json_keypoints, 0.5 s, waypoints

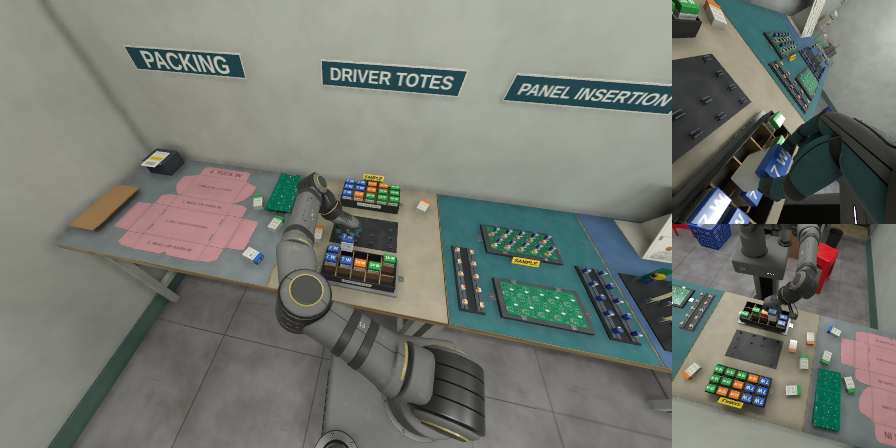R 447 178 143, -10 1 -99, -8 -100 0, 22, tips 13 14 105, 12 62 105, 6 36 59. Base. Camera 15 168 751, 62 7 -78, 12 -99 0
{"arm": {"points": [459.8, 176.7, 262.8, 449.2, 198.7, 143.4, 445.8, 156.6, 143.4], "thumb": [12.6, 14.1, 104.5], "index": [12.4, 61.7, 105.1], "middle": [5.6, 36.2, 59.1]}, "base": [0.0, 0.0, 0.000]}

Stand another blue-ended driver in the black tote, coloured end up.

{"arm": {"points": [461.4, 166.1, 242.7, 449.1, 187.5, 124.5, 446.8, 160.5, 122.9], "thumb": [12.6, 23.1, 103.6], "index": [13.4, 53.7, 104.1], "middle": [5.6, 36.7, 56.6]}}
